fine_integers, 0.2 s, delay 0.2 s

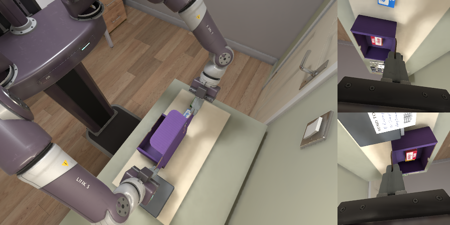R 583 -134 178, 0 55 -83, -100 1 1, 2. L 582 138 179, -1 -56 -83, 100 -1 0, 2. Base. Camera 681 -163 777, -27 36 -89, 83 55 -3
58256,-13415,17768,-18786,18986,5739,158,58209,13751,17903,18927,18789,-5804,158,0,0,0

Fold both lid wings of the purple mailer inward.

57214,-13194,17759,-16756,20395,5080,0,57132,13554,17893,16962,20122,-5164,36,-1,0,1
